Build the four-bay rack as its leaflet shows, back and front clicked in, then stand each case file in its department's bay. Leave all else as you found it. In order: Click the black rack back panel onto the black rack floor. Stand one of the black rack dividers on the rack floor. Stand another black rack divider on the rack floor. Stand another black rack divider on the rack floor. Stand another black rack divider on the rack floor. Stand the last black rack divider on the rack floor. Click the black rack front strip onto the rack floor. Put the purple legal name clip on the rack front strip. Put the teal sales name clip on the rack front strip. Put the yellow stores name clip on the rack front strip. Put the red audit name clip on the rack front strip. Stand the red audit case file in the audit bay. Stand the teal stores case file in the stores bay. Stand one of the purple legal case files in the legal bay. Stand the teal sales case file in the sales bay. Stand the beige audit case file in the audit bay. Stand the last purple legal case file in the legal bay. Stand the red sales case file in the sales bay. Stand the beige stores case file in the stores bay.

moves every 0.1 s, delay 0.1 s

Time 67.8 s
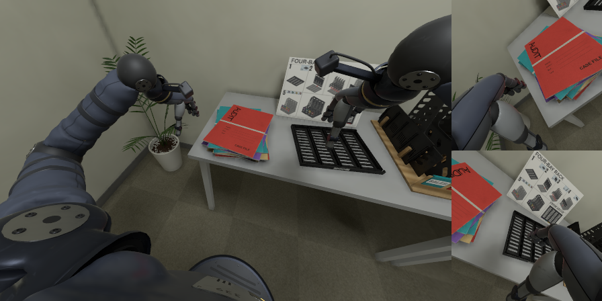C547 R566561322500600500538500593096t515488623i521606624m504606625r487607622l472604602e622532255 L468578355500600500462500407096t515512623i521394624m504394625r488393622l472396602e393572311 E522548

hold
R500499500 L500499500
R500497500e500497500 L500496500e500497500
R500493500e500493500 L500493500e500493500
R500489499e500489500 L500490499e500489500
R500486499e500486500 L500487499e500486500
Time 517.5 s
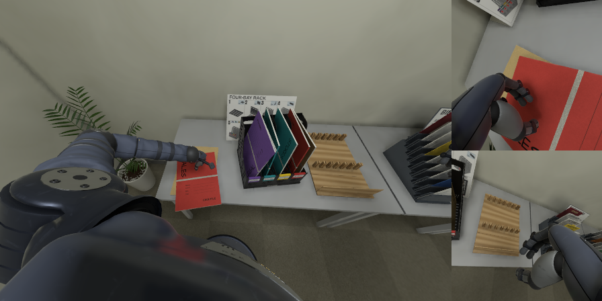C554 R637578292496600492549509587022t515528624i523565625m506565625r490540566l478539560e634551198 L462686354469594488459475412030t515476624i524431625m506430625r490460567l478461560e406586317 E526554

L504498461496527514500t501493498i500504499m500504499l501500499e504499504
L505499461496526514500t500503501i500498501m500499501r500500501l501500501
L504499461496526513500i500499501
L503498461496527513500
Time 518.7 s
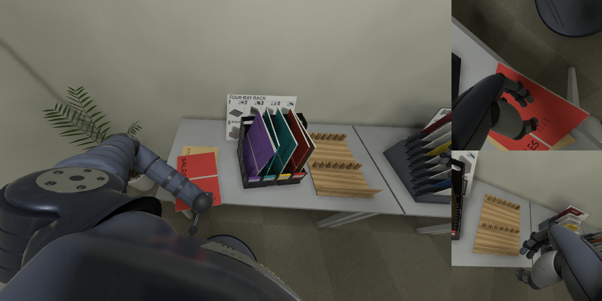C554 R637578292496600492549509587022t515528624i523565625m506565625r490540566l478539560e634551198 L465683304435561544432426502026t515473624i523433626m506433626r490460566l479461560e420594320 E526554

L501503469497523512500e528516499
L501507479497520510500
L501512488497516509500
L501517495498514507500
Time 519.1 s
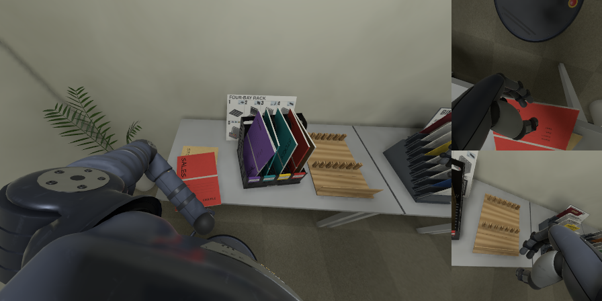C554 R637578292496600492549509587022t515528624i523565625m506565625r490540566l478539560e634551198 L465685293443553563450417526026t515473624i523433626m506433626r490460566l479461560e431601320 E526554

L501520499498513507500
L501522501498513507500
L502522501498513506500e511510494
L502520501498513506500e505510491
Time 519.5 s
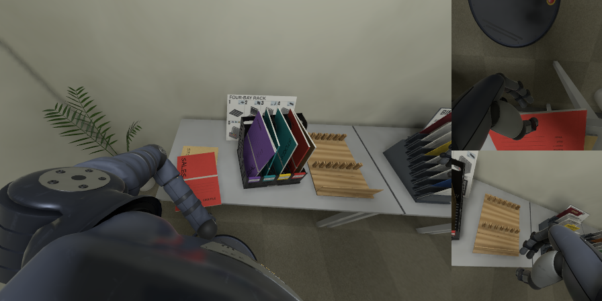C554 R637578292496600492549509587022t515528624i523565625m506565625r490540566l478539560e634551198 L466694293451549572466413536026t515473624i523433626m506433626r490460566l479461560e438606318 E526554

L501517501498511505500e504508492
L500510501499506503500
hold
L500501500
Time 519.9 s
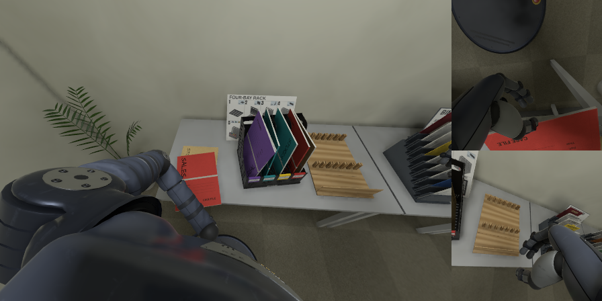C554 R637578292496600492549509587022t515528624i523565625m506565625r490540566l478539560e634551198 L467699294458547577477412541026t515473624i523433626m506433626r490460566l479461560e441609315 E526554

hold
L500500501
L499499507
L498499514499500500500
L497500517
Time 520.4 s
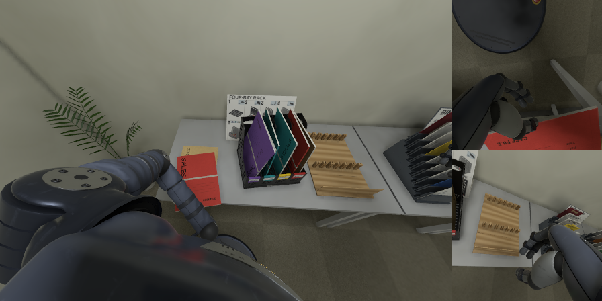C554 R637578292496600492549509587022t515528624i523565625m506565625r490540566l478539560e634551198 L467700295458547577477412542026t515473624i523433626m506433626r490460566l479461560e440609315 E526554

L497500518
L497500517
L497499515t500496500i500506500m500505500
L498499509t500495500i500507500m500506500
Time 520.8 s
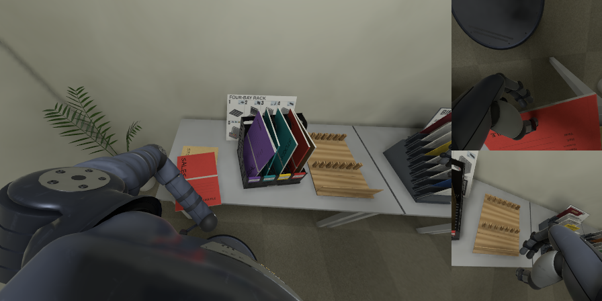C554 R637578292496600492549509587022t515528624i523565625m506565625r490540566l478539560e634551197 L466700302458548577477412542026t515473624i523433626m506433626r490460566l479461560e438605318 E526554

Lt500495500i500507499
Lt500496500i500507499m500506499
Lt500496500i500506500m500506500
Lt500496500
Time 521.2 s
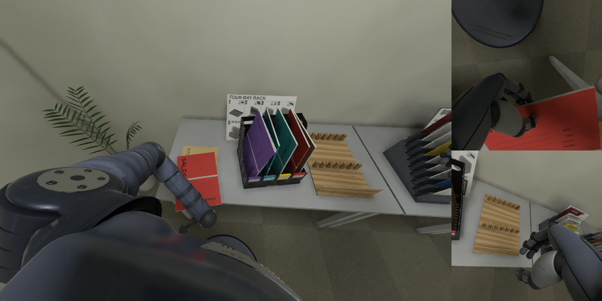C554 R637578292496600492549509587022t515528624i523565625m506565625r490540566l478539560e634551198 L465699305458548577477412542013t515468624i524441625m506439625r490460566l479461560e437604319 E526554

Lt499496500i500505500m500505500
Lt499495500i500506500m500506500
Lt499500500i500502500m500506500
Lt501490496i498507497m500504497r500500499l500500499
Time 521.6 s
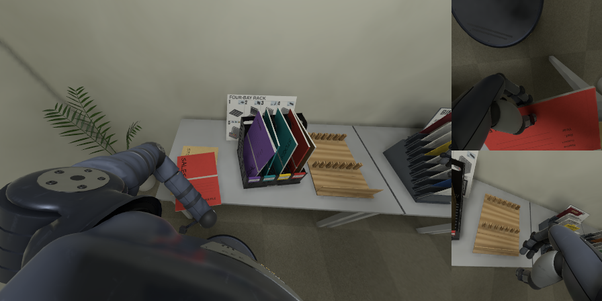C554 R637578292496600492549509587022t515528624i523565625m506565625r490540566l478539560e634551198 L465699304458548577477412542006t515465625i524445627m506445626r490460566l479461560e437604319 E526554

L500500500t502479492i497512494m499506495r500500497l500500497
Lt504469487i497513493m499507494
Lm499507496r500500497
Li497512495m499511495r500500497l501500498
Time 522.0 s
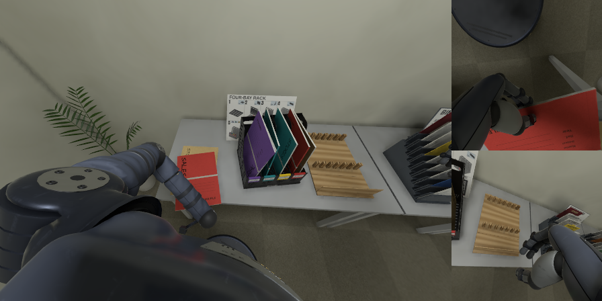C554 R637578292496600492549509587022t515528624i523565625m506565625r490540566l478539560e634551198 L465699305458548577477412542002t515465624i524448626m506447625r490460564l479461557e437604319 E526554

Lt503475490i496513495l501499498
Li496514494m499512494r500500497l501499498
Lr500500497l500500498
hold
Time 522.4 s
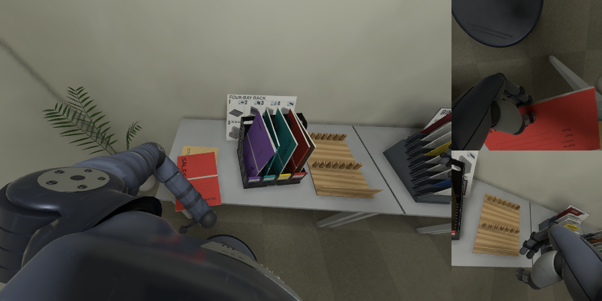C554 R637578292496600492549509587022t515528624i523565625m506565625r490540566l478539560e634551198 L465699305458548577477412542002t515463624i524446626m506446625r490460561l479460555e437604319 E526554

Lr500499497l500500498
L500498500
L500486501497500500500
L499471503495501501500t504474489r499499499l500499498
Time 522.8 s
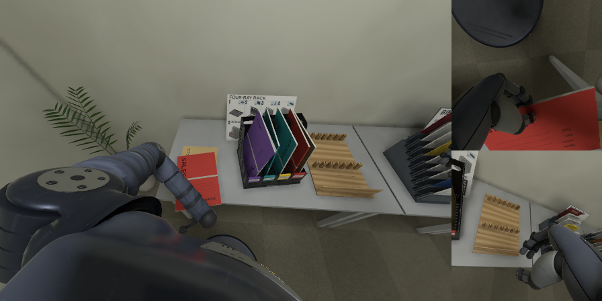C554 R637578292496600492549509587022t515528624i523565625m506565625r490540566l478539560e634551198 L465698304458548577477412542002t515463624i524446626m506446625r490459558l479460553e437604319 E526554

L499456506494501503500
L499446509492500504500e487465522
L504441513491498503500t504475489r500499499l500499499
L510440517490494502500
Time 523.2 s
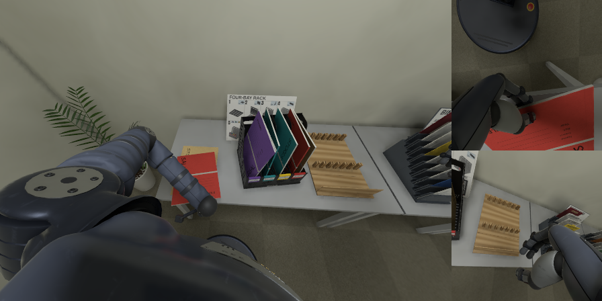C554 R637578292496600492549509587022t515528624i523565625m506565625r490540566l478539560e634551198 L465678307457555572481417552001t515463624i524447625m506447625r490459557l478459551e432593326 E526554

L519445524490488501500
L528451531490483500500
L535457537490479499500
L538461540491476499500
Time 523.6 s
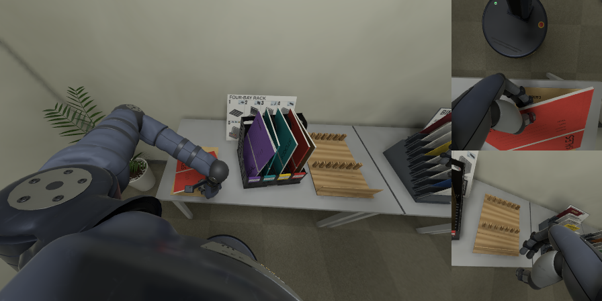C554 R637578292496600492549509587022t515528624i523565625m506565625r490540566l478539560e634551198 L474656318445565553469426559001t515463624i524448625m506447624r490458556l478458550e428577333 E526554

L536461541490475498500
L531460541490476495500e508480508
L517459540490476492500
L502458537489476489500
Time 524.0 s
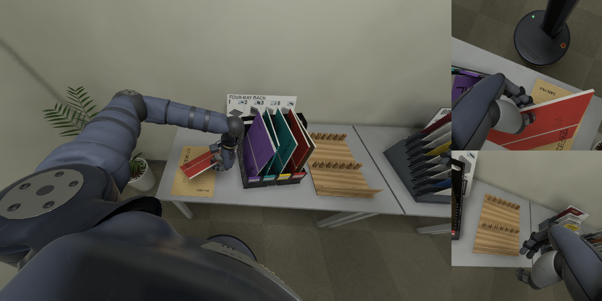C554 R637578292496600492549509587022t515528624i523565625m506565625r490540566l478539560e634551197 L488639334436574519444437554000t514463624i524449625m506447624r490458556l478458550e432568337 E526554

L487458535489477486500
L480457532490479484500
L485451528491480484500
L497445523493482485500t506473489i497510496m500510496r500499500
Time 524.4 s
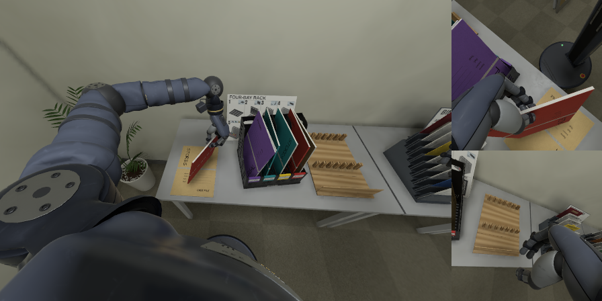C554 R637577292496600492549509587022t515528624i523565625m506565625r490540566l478539560e635551197 L484620348453587486417461539000t514464624i523450624m506447624r490458556l478458550e420562334 E526554

L511443516495485488500e492483498
L522443510498489492500e504481504
L527443506499491493500e511484507
L528443505499491493500e514484508
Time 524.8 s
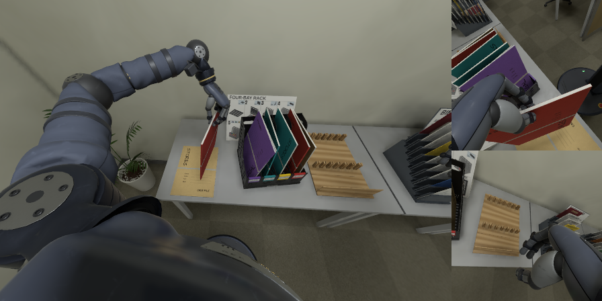C554 R637578292496600492549509587022t515528624i523565625m506565625r490540566l478539560e634551197 L491596354473592473405479523000t515464625i523448625m508448624r490457556l478458550e415555333 E526554

L527443505499491493500e515482508
L527443505499492493500e518482508
L527444505499491493500e518481507
L528444504499491493500e519480506
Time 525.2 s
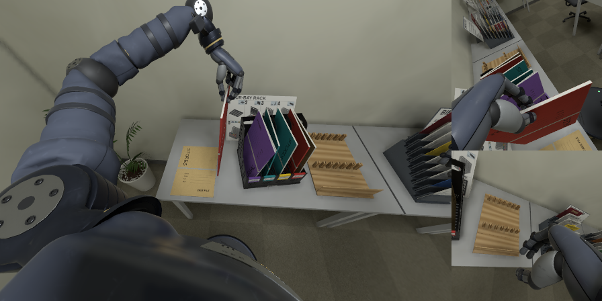C554 R637578292496600492549509587022t515528624i523565625m506565625r490540566l478539560e634551197 L504571356487594468401490510000t516463625i523448625m508448625r490457556l478458550e421548336 E526554

L528444505500491493500e520479505
L529444504500492493500e522477504
L533447504499492493500e527476504
L538451503499493493500
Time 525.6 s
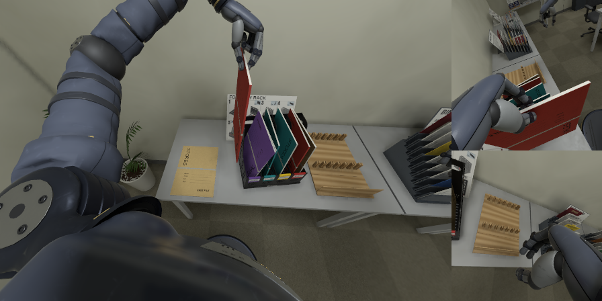C554 R637577292496600492549509587022t515528624i523565625m506565625r490540566l478539560e634551197 L517546358502594466400501497000t516463625i523448625m508448625r490457556l478458550e430538338 E526554

L545458501500494494500
L551466500500495495500
L554476498500497495500
L552484497501498496500t503473488e542485496
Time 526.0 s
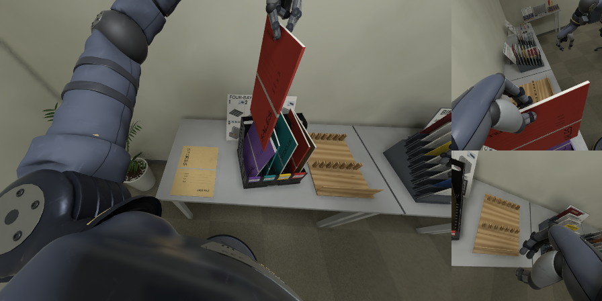C554 R637578292496600492549509587022t515528624i523565625m506565625r490540566l478539560e634551197 L538529358512593466401509489000t516463625i523448625m508448625r490457556l478458550e447529340 E526554

L542492497e534489494
L530496497500499498500e526494496
L515499499e513498498
hold
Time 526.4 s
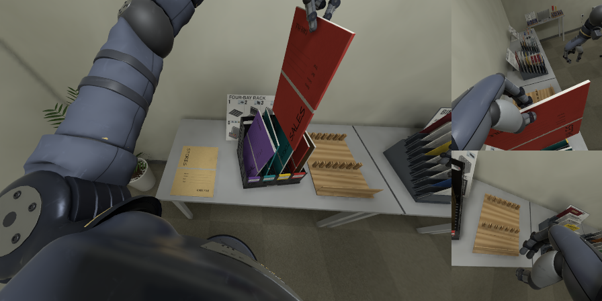C554 R637578292496600492549509587022t515528624i523565625m506565625r490540566l478539560e634551198 L555526357516593466402512487000t516463625i523448625m508448625r490457556l478458550e463524338 E526554

hold
hold
hold
hold
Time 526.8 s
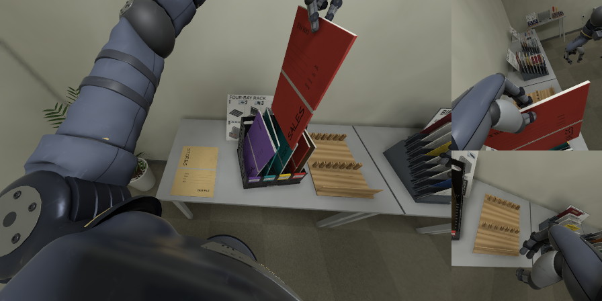C554 R637578292496600492549509587022t515528624i523565625m506565625r490540566l478539560e635551197 L555526357516593466402513487000t516463625i523448626m508448625r490457556l478458550e464524337 E526554

L502501498501502499500
L503505498502503499500
L502512500502502499500
L501519502501501499500
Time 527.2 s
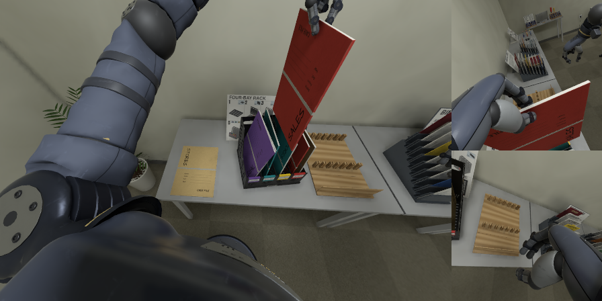C554 R637578292496600492549509587022t515528624i523565625m506565625r490540566l478539560e634551197 L556528357516593468401514490000t516463625i523447626m508448625r490457556l478458550e464525338 E526554

L499527503
L499534504
L499537505
L499538504e490520504
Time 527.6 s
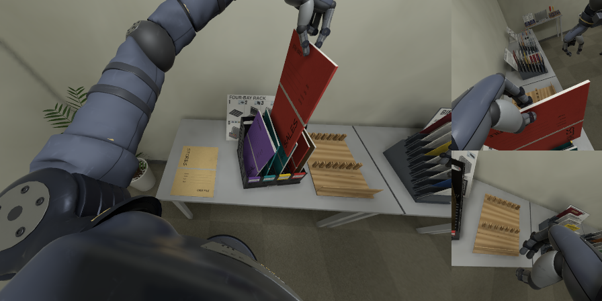C554 R637578292496600492549509587022t515528624i523565625m506565625r490540566l478539560e634551197 L556542358517593468401514491000t516463625i523447626m508448625r490457556l478458550e461533340 E526554

L499543503e490522504
L500547502e490525503
L500548503e494525503
L500545504e495524502
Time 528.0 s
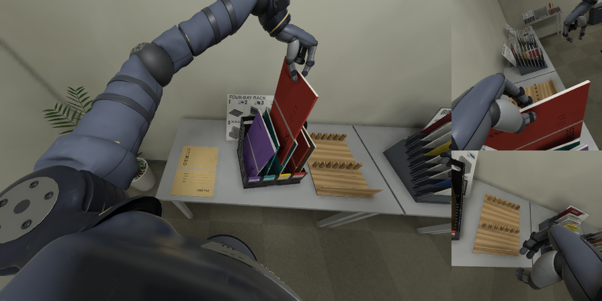C554 R637578292496600492549509587022t515528624i523565625m506565625r490540566l478539560e634551198 L556561360517593468401514491000t516463625i523447626m508448625r490457556l478458550e457543342 E526554

L500535508e498517500
L499525511t502473488i499511496
L499521511
L499521509
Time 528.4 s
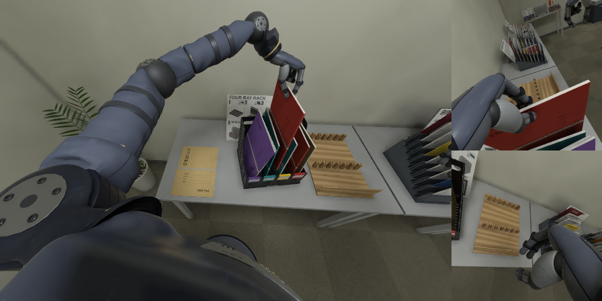C554 R637578292496600492549509587022t515528624i523565625m506565625r490540566l478539560e634551197 L556576364517593468401514491000t516463625i524447626m508448625r490457556l478458550e456551342 E526554

L500523505i497509496m497510494
L500525501
L500525499
L501523499t504473488i497510496m500509495
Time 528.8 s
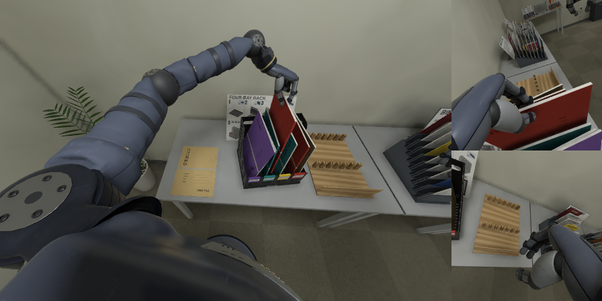C554 R637578292496600492549509587022t515528624i523565625m506565625r490540566l478539560e634551197 L556587366517593468401514491000t515463624i524447626m505447625r490457556l478458550e457557341 E526554

L501521498
L501518497
L500510497e498503500
Le499498501
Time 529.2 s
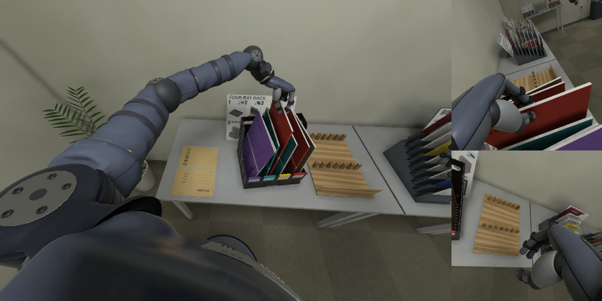C554 R637578292496600492549509587022t515528624i523565625m506565625r490540566l478539560e634551197 L556596365517593468401514491000t515462624i524447626m505447625r490457556l478458550e457562341 E526554

hold
hold
L499510499501498498500
L499522498502496497500
